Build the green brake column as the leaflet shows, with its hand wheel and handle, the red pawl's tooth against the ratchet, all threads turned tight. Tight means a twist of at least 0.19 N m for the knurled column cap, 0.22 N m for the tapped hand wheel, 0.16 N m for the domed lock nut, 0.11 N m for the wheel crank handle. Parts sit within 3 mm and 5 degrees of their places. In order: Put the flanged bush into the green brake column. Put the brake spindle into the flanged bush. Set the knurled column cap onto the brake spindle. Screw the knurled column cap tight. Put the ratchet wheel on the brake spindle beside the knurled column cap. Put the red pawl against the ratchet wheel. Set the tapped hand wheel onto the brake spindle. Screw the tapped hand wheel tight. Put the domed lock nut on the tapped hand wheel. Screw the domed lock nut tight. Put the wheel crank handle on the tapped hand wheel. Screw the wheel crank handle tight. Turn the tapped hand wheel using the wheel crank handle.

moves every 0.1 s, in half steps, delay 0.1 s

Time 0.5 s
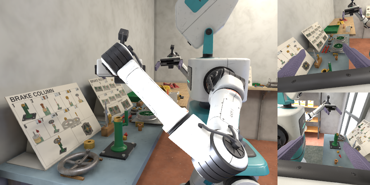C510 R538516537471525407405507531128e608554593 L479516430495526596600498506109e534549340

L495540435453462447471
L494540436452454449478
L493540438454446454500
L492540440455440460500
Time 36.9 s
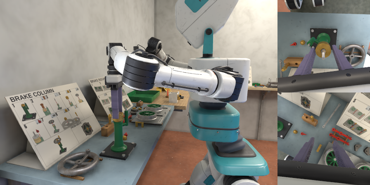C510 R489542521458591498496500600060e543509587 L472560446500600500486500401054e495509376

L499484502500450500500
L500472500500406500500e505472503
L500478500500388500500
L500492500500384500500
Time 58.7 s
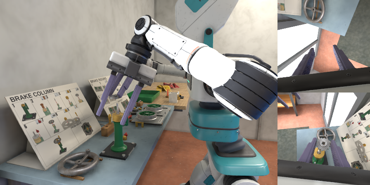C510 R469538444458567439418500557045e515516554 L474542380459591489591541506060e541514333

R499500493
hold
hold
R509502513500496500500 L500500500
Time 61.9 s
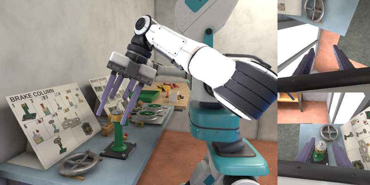C510 R472542450464571439413498549055e518518560 L474542380459591489591541506060e541514333

R511578593550476489500
R513590589555474488500
R513600581556470483500
R513604572555470480500
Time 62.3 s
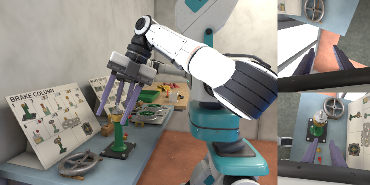C510 R475558470478590462405490531036e519516562 L474542380459591489591541506060e541514333

R511602559547472481500
R509594549538478483500
R507572535524486488500
R504548520514492494500
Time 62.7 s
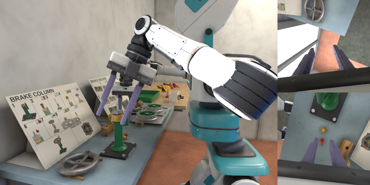C510 R477580484497600493400498508036e515519554 L474542380459591489591541506060e541514333

R501524507
hold
hold
R500498500500498500500
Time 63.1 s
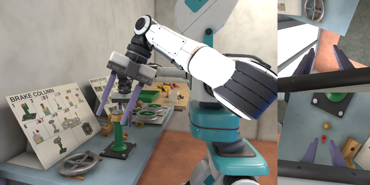C510 R478587486500600500400500504036e514521552 L474542380459591489591541506060e541514333

hold
R500510500
R501530498
R501544498
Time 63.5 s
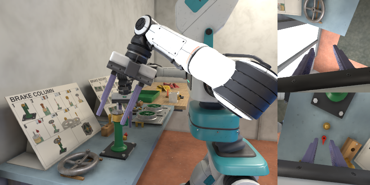C510 R478588486500600500400500504036e514521552 L474542380459591489591541506060e541514333

R498544499
R500538500
R500528500
R500518500500500500464
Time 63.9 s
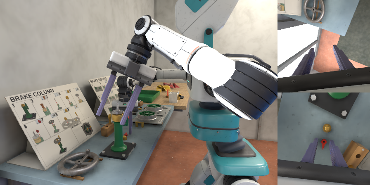C510 R478597486500600500400500504036e514526552 L474542380459591489591541506060e541514333

R500508500
R500504500
hold
hold
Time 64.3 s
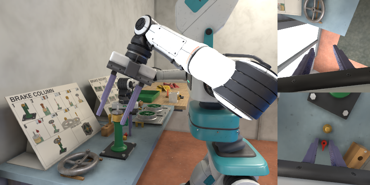C510 R478599486500600500400500504022e514527552 L474542380459591489591541506060e541514333

hold
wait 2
R500474500
R499448497
R499422484
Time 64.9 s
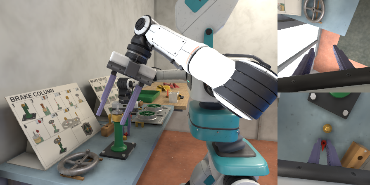C510 R478597486500600500400500504017e514526552 L474542380459591489591541506060e541514333

R500408469500498500500
R499404457500486500500
R498408450500470500500
R498424454500448500500
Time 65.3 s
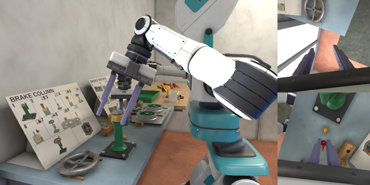C510 R477578480500600500400500499017e513517547 L474542380459591489591541506060e541514333

R498442463500428500500
R497454470500420500500
R499458470500420500500
R499462470500420500500
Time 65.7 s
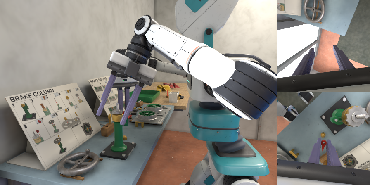C510 R477564471500600500413500451017e511510537 L474542380459591489591541506060e540514333

R499464470502418501500
R498464468499418502500e505464464
R497464465500420500500e509462464
R497466461500422500500e505474454
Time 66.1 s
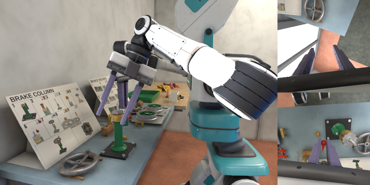C510 R477556464500600500458500409017e512504529 L474542380460591489591541506060e540514333

R499472457500428500500e509472451
R498482459499444502500e510476458
R499492466499462502500
R498498481500482500500
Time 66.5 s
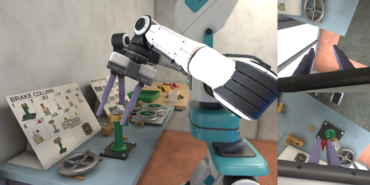C510 R476549455500600500509500400017e513499519 L474542380460591489591541506060e540514333

hold
R500500500
R502500501499500502500
hold
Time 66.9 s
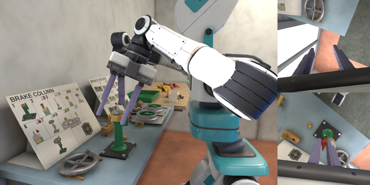C510 R476549453500600500517500401017e514498516 L474542380459591489591541506060e540514333

R500500500500500500500
hold
hold
R513504502
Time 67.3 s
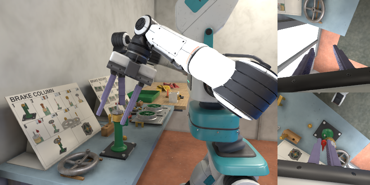C510 R476549453500600500517500401017e514498516 L474542380459591489591541506060e541514333

R525508504
R521512504
R513518502
R504520500
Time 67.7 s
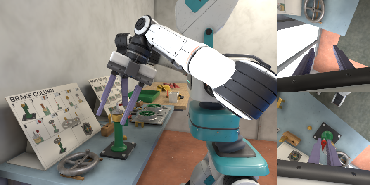C510 R480551454499600500517500401017e513499519 L474542380459591489591541506060e541514333

R502518501
R500514500500498500500
R500512500500494500500
R500508500500490500500
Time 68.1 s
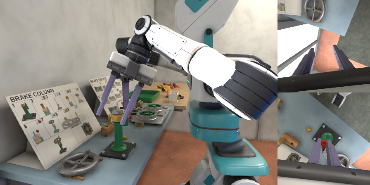C510 R481555454500600500518500402017e513501520 L474542380459591489591541506060e541514333

R500504500500488500500
R500502500500486500500
R500502500500486500500
R500502500500488500500
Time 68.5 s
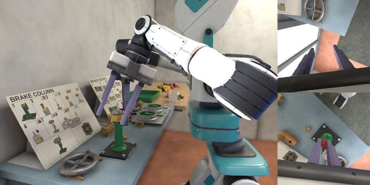C510 R481556454500600500526500404017e512502521 L474542380459591489591541506060e541514333

R500502500500490500500
R500502500500494500500
hold
hold
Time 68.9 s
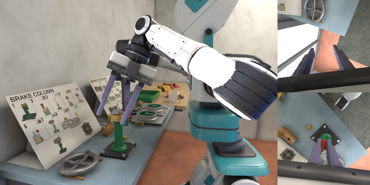C510 R481557454500600500533500406017e512502521 L474542380459591489591541506060e541514333

R500500500500500500510 L484504514501498498500
R500500500500500500506 L468510529504496496500
L454530542507492490500e454470524
L445550551509486487503e444468532
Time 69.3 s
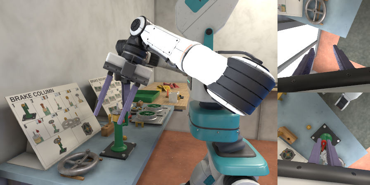C510 R481557454500600500534500406017e512502521 L470543383461592489591540508060e537512335

L442564554510482485500
R498498499 L443574554512482481500
R500482500 L444578553513480479500
R502464505500504500500 L447578552513478479500
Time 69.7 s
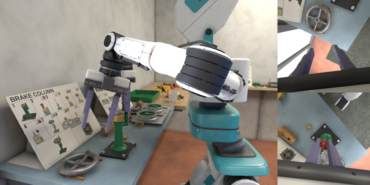C510 R481556454500600500533500406023e512502521 L458557395475596492594526522063e522506344

R507464526501520503500 L448578550512478481500
R514472552500538504505 L448578550509480482500
R519480574499556506500 L448574550506484483500
R519486586500572509516 L452566547506486487500e450516564
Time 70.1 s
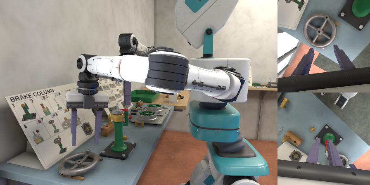C510 R482549459498600500519501402023e513498527 L447574406492600497592509539063e507508357

R520492584499580511500 L463548533504490491500e466512550
R520494580497580510512 L476530521502494496500e479514532
R519496574496580509500 L487514512
R516496571495580511508
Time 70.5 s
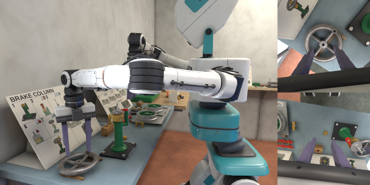C510 R487547478490599502462498407049e518494546 L439585414501600499589500546063e498512369

R518498567492580512500
R517498564489578512503e539484560
R514498565489578512500
R514496565487578512500
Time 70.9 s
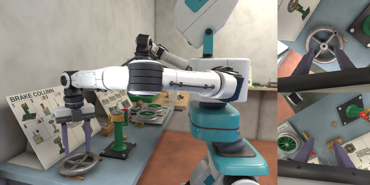C510 R490547493482598504417487446060e526491561 L438585414500600500589500546063e498512370

R515496564487578513500
R515498564485578512500
R517498564482578513500
R516496566481578515500e555498550
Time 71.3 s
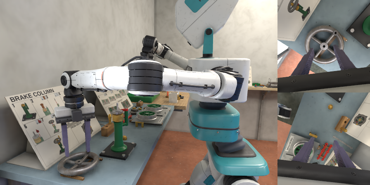C510 R494546507475597506403475504060e536490573 L438585414500600500589500546063e498512369

R515496568481576515500e560500550
R516494571479576514500
R519494574477576515500 L500502500
R520494580476574517500
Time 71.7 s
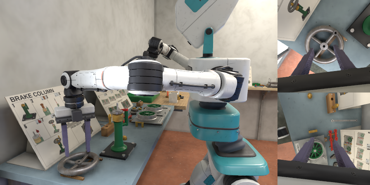C510 R497545522467594508427469561060e549492585 L438585414500600500589500546063e498512369

R522492585477570515500
R522492585478564513500
R517492569483548512500
R511492548490530506500
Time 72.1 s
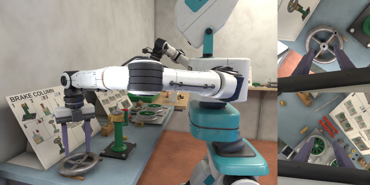C510 R502543541461591510473478594060e567500596 L438585414500600500589500546063e498512369

R508496524496514503500
hold
R500500500
hold
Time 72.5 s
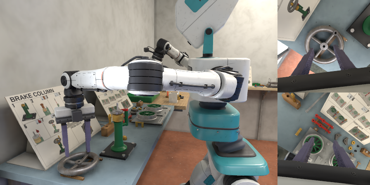C510 R504542547459591511487483598060e573503599 L438585414500600500589500546063e498512369

L500502500
L500520500
L502538501
L502546501
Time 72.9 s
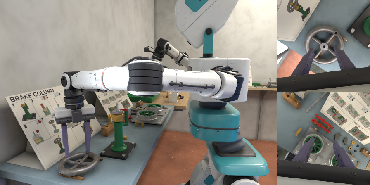C510 R504542547459591511487482598060e573503599 L438587414500600500589500546063e498513369

L500542500
L500532500
L500522500500500500460
L500512500500500500460
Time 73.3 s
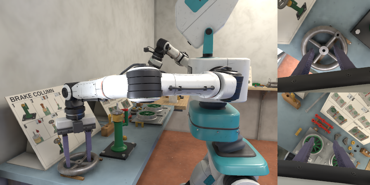C510 R504542547459591511487482598060e573503598 L438596414500600500589500546063e497517370

L500506500502500501460
hold
hold
L500500500500500500460
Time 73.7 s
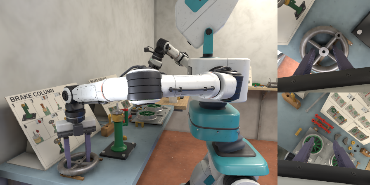C510 R504542547459591511487482598060e573503598 L438598414500600500589500546046e497518369

L500500500500500500490
L500500500500500500490
L500500500500500500490
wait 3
L500484500
L500464500
L498434504
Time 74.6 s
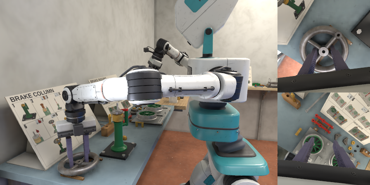C510 R503542547459591511487482598060e573503598 L439597414500600500589500546042e497518369

L501412507
L508398511
L516398513
L522400518
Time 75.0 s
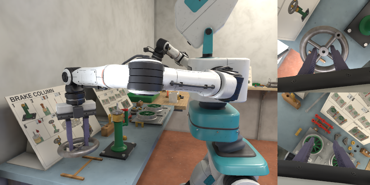C510 R503542547459591511487482598060e573503598 L440580416500600500589500546042e498512369

L529408522e506458505
L533410528500506500500e508458506
L537414530500512500500e507462508
L539416533500518500500e506466510
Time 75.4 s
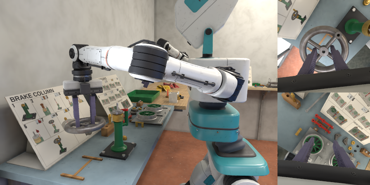C510 R503542547459591511487482598060e573503598 L446561421500600500590500543042e500503369

L543420535500522500500e505468512
L546424537500524500500e508466511
L554430540500526500500e508468511
L558438545500526500500e507470513
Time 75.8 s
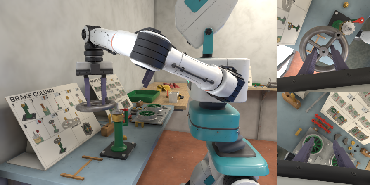C510 R503542547459591511487482598060e573503598 L456545428500600500596500527042e502496371

L559450548500524500500e506474514
Re504496500 L556470544501518498500e503482513
L550488539501514498500e500490509
L537500528500508500500e500494504
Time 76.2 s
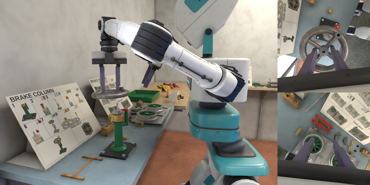C510 R504542547459591511487482598060e573503598 L468538438500600500599500511042e503491374

L522504518500504500500e501498503
L511500510e499500502
hold
hold
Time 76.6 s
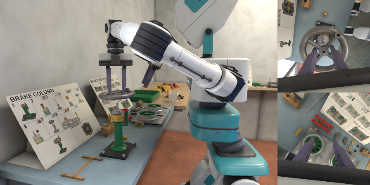C510 R503542547459591511487482598060e573503598 L473540441500600500600500508042e502491375

hold
L499498515504502504500
L499504529507502508500
L499510524505502507500
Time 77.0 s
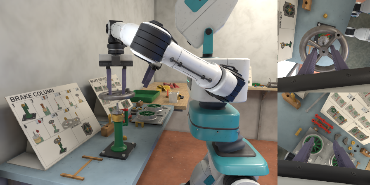C510 R504542547459591511487482598060e573503598 L472541444498600502600502507042e502491375

L501514512504500506500
L501514503
L500512500
L500514500
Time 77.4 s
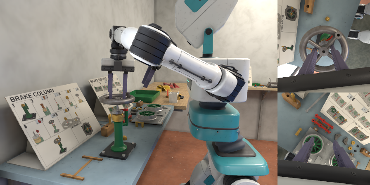C510 R504542547459591511487482598060e573503598 L472545446494600504600506507042e502493374

L502518501
L503516499
L503512499e502502496
Le504498497
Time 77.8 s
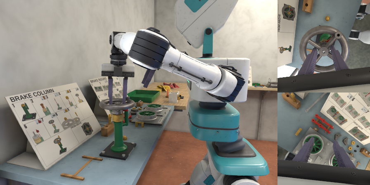C510 R504542547459591511487482598060e573503598 L472551446494600504600505507042e501495373

L500496500
hold
hold
L500496500500550500500
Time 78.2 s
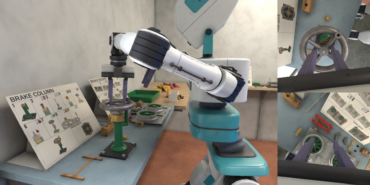C510 R504542547459591511487482598060e573503598 L472551446495600504600505507042e501495373

L500496500500600500500
L500496500500614500500e493520496
L502496501502612501500
L502496501501614503500e494514504
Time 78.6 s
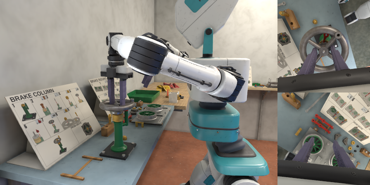C510 R504542547459591511487482597060e573503598 L472551446499600507580505440042e500499373

L500496500500614500500
L500496500500614500500
L502504501502606501512e492508512
L502504501502564501500
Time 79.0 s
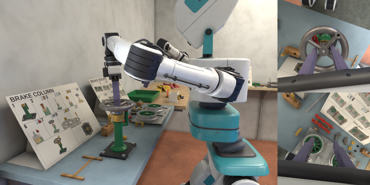C510 R504542547459591511487482598060e573503598 L472551446505600505504505400042e497503375

L501504503500520500500
L500504500
L500498500
L500480500498498504500
